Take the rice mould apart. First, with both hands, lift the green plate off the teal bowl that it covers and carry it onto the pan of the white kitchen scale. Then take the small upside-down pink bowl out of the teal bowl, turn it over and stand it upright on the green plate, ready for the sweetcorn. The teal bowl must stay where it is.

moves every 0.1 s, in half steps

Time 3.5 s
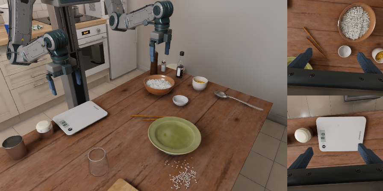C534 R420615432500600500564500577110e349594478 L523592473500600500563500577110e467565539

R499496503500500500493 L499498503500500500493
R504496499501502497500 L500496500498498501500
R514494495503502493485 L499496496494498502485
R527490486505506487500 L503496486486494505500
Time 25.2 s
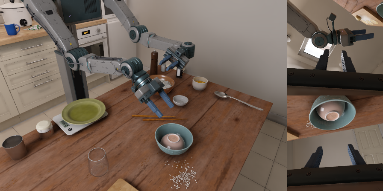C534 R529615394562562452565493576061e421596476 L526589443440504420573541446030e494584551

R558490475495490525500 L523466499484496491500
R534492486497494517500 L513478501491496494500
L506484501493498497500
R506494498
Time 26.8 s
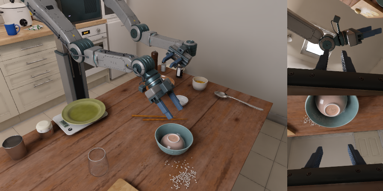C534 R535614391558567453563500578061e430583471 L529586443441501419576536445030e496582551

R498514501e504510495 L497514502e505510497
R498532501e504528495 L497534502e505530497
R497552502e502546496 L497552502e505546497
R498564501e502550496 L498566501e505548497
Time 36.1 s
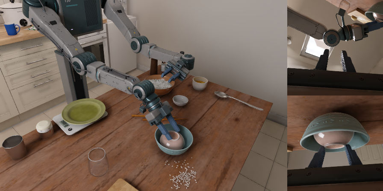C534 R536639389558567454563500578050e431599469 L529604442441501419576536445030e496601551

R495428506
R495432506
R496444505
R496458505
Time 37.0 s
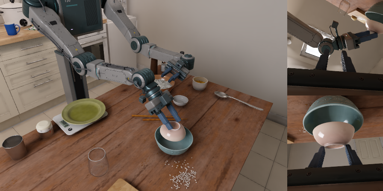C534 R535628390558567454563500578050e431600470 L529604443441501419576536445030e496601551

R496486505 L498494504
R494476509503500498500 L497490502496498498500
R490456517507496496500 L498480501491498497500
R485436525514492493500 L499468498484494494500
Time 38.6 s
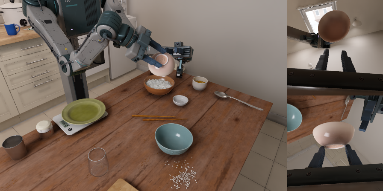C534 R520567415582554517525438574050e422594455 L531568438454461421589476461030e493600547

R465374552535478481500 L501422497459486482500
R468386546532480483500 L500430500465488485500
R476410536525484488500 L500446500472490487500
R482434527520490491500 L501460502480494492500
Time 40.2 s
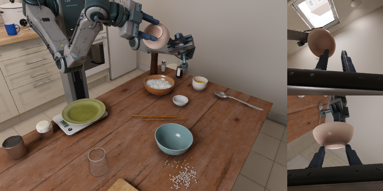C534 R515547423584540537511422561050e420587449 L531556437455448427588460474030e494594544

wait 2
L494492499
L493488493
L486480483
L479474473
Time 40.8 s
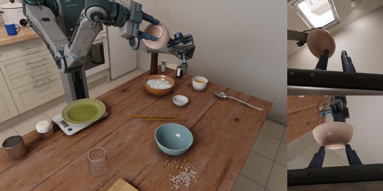C534 R515547423584540537511422561050e421587449 L531555436455448428588460474030e494593543

L475470466
L472468466
L476472472
L482480481
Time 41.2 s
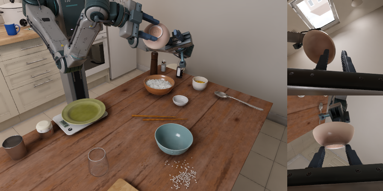C534 R515547423584540537510422561050e421587449 L527551430455448428588460474030e492589539

hold
hold
L497494502
L498496504499500498470
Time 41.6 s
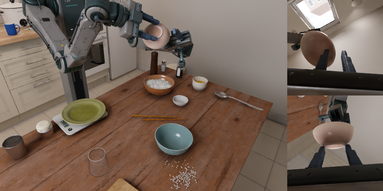C534 R515547423584540537511422561050e421587449 L526550429455448427588460474030e492587538

hold
hold
hold
hold
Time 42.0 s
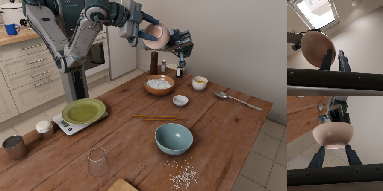C534 R515547423584540537511422561050e421587449 L526550429454448428587459474006e492587538

hold
hold
hold
R499498503500500500514
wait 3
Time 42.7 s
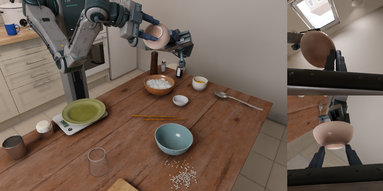C534 R515547423584540537510422561051e420587449 L526550429454448428588459474004e492587538

hold
hold
R497494502
R495490496
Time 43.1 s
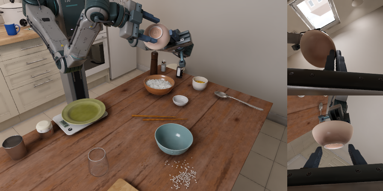C534 R515547423584540537510422561064e420587449 L526550429454448428587459474004e492587538

R489482488
R480474475 L498496504501498502500
R473468463497502499494 L497500502504498502500
R468474459492506503500 L498512497509496503500
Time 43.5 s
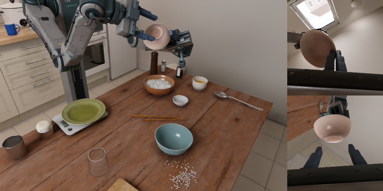C534 R512544418584540536510422562064e419584446 L526550428455449427588460474004e492588538

R467488462486512505490 L496524491518496505500
R470514474478520510500 L496538483528492505500
R475540488472526512497 L497552478536490507500
R478560500467530512500 L499562474542488508500
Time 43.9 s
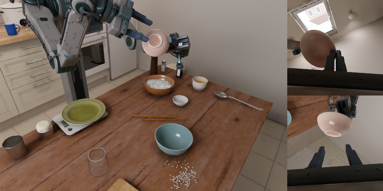C534 R507547414585548522521430569050e416585444 L525557425460460418590466472004e490592539

R479570505464532515496 L501568473546486510500
R480574506463532513500 L501572473547486509500
R480574506462532516496 L501574473550484510500
R478576507462534516500 L499574474550484510500
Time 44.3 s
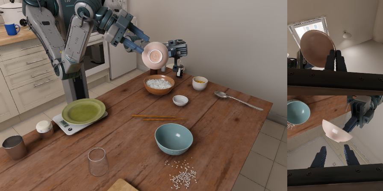C534 R504559414583556497539447576042e415597451 L526569420468481407594478472004e486596539

R478574507462534516495 L499574474550484510500
R477574508462534516500 L499572474547486509500
R477574508461534514497 L500574476547486509500
R476574507462534516500 L500574476548486511500
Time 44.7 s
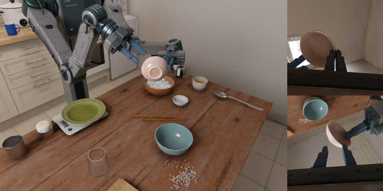C534 R501571415575559470556467576034e417609464 L526581415476506403596490475004e483597538

R476572507462534516496 L499574477550486510500
R474570508462534516500 L499574477550486510500
R474568508464534515500 L498572479549486508500
R474564508466532514500 L498568482544486509500
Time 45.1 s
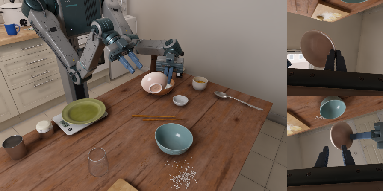C534 R497583415563556446572487569030e418620482 L526594411482531407598501482004e482593535

R477556508469528511500 L497558485539488507500
R481542508475522510500 L498544489531490506500
R486528507481516508500 L498530494522492504500
R491514504 L498516497514496503500
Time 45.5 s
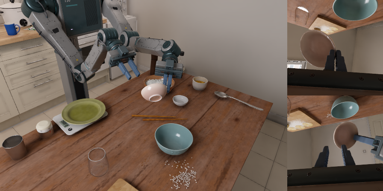C534 R495590416552551432580499561030e418626497 L526602409486546412599507488004e482588531

hold
R497500502
hold
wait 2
R503500498
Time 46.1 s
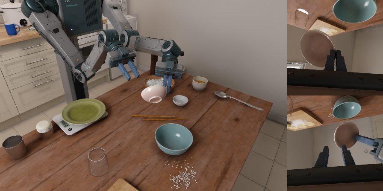C534 R494591416551550430580501560030e418626499 L526602408486547413599508488004e482586531

R508506490
R515514480 L498496504
R523522470
R531528460
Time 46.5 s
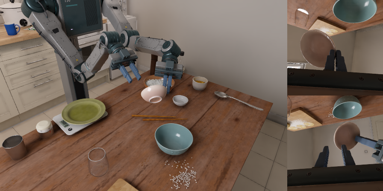C534 R496593414551550430580501560030e418626497 L526602408486547413599508488004e482586531

R536534454
R536534454
R531532457
R524524467
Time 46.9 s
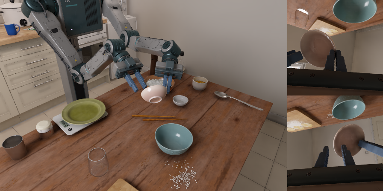C534 R502599406551550430580501560030e418624491 L526602408486547413599508488004e482586531

R516516477
R509506489
hold
hold
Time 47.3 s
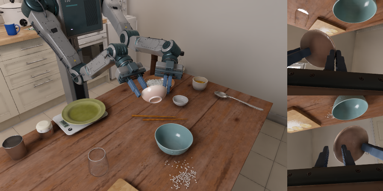C534 R504601403551550430580501560030e418624489 L526602408486547413599508488004e482586531

R499496503500500500470
hold
hold
hold
hold
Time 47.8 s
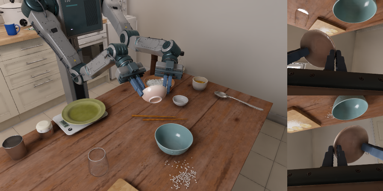C534 R504601402551550430580501560004e418624489 L526602408486547413599508488004e482586531

hold
L497496502498500501525
R501496504
hold
hold
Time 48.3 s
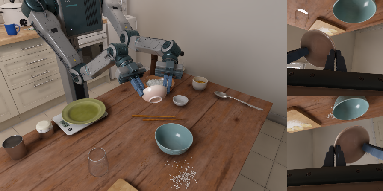C534 R504602403551550430581501559004e418623489 L526602408486547413599508488011e482586531

hold
hold
L497496507
L499492513
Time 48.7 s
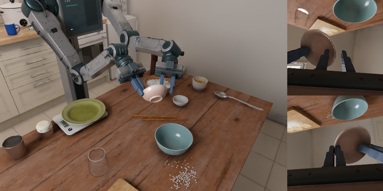C534 R505602403551550430580501560004e418623489 L526602408486547413599508488029e482586531

L502488521
R498496504 L504480534
R492498506502500499500 L506474544
R478504510507498503500 L506470552
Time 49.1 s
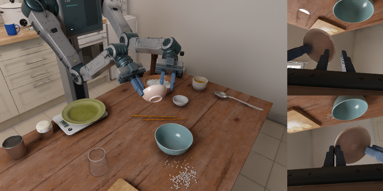C534 R504602403551551431580500560004e418624489 L526600413486547413599508488029e481590533

R460512515514498503500 L507468553
R432524524523498506500 L504474545
R409534533533498509500 L502480532
R389542539539496512500 L500488522
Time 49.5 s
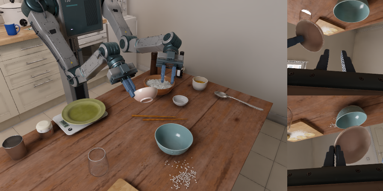C534 R494606406550561439580496560004e412627487 L528596420486547413599508489029e480596535

R378548544543496514500 L499490513
R370550547546494515500 L500492510
R367550549549496515500 L500492510
R365550550549494515500 L500492510
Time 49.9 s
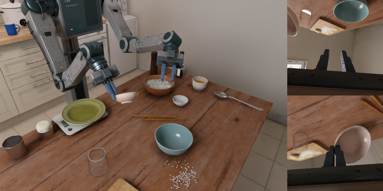C534 R474614413546578457579486560004e397631480 L528595421486547413599508488029e480597536

R365548550549496515500 L500494510
R365548550549496515500 L500494510
R363548552549496515500 L500494510
R363546552549494515500 L500492510
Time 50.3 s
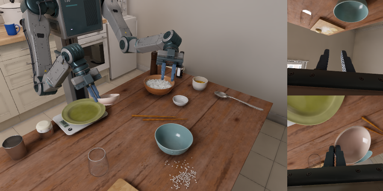C534 R453623421540589480579477558004e375632469 L528595422486547413599508488029e480597536

R365546553549494515500 L501492512
R368546551549494515500
R374546549546496515500 L502494511
R389550544539496512500 L501494509
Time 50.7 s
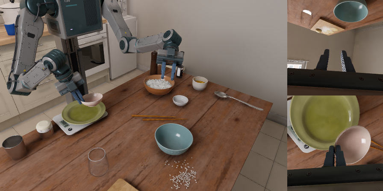C534 R432631428533594505579469553004e348627460 L528594423486547413599508488029e480598537

R409558537533498509500 L501494509
R438564525523498506500
R462566516515500504500
R481558508
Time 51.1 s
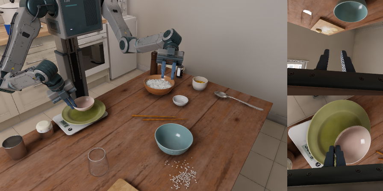C534 R422641432530594517579466550004e332622460 L528594423486547413599508488029e481598537

R492548506
R496534505
R499518503
R499508503
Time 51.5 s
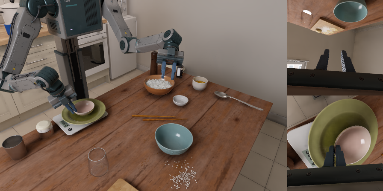C534 R422647432529594518580466550004e330624463 L528594423486547413599508488029e481598537

hold
hold
hold
hold
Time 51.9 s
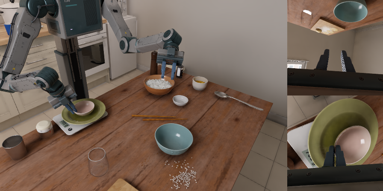C534 R422647432529594518580465550004e330624463 L528594423486547413599508488029e481598537

hold
L502496503
hold
hold
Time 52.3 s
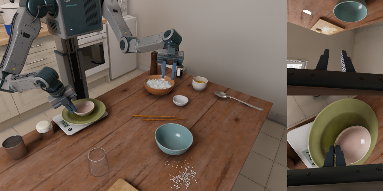C534 R422647432529594518580466550004e330624463 L528594423486547413599508488029e481598537

hold
R499498503500500500518
hold
hold
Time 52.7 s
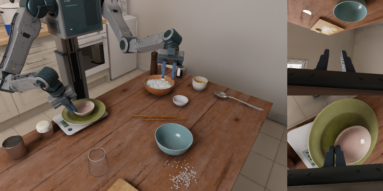C534 R422647432530594518580465550004e330624463 L528594423486547413599508488029e481598537

hold
hold
hold
hold
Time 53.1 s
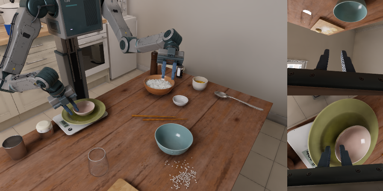C534 R422647432529594518580465549022e330624463 L528594423486547413599508488029e481598537

R497490499
R494480499500500500504
R489464495
R484448494500500500524
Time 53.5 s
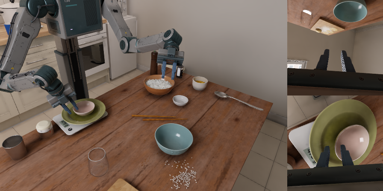C534 R421644431529594518580465549035e329623462 L528594423486547413599508488029e481598537

R478428489
R474414486
R473410485
R475416488
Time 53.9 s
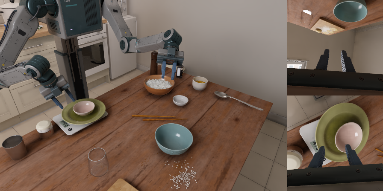C534 R417632429529594518580465549050e324614454 L528594423486547413599508488029e481598537

R477430491
R484448494
R491468497
R496482501
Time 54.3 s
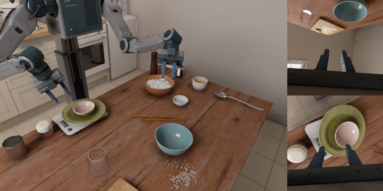C534 R414624427529594518580465549050e320605448 L528594423486547413599508488029e481598537

hold
hold
hold
hold
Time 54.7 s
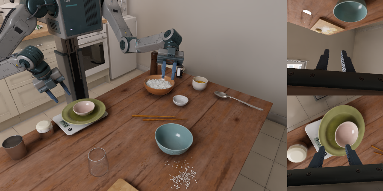C534 R414624428529594518580465549050e319605447 L528594423486547413599508488029e481598537

hold
hold
hold
hold
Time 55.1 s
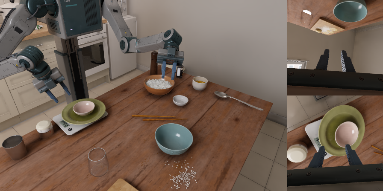C534 R414624427529594518580465549050e319605447 L528594423486547413599508488029e481598537

done
